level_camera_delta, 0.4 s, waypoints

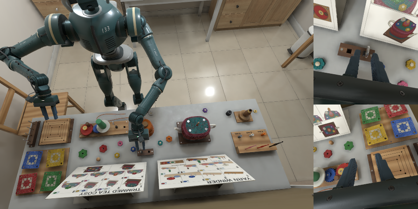R -604 828 334, 5 72 -69, -100 0 -7, 40. L -114 965 192, 5 83 -56, -100 0 -10, 24. Base. Camera 1052, -2 90 44, 100 2 0

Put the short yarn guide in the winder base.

R500500500 L499541485500501500500 B500500500
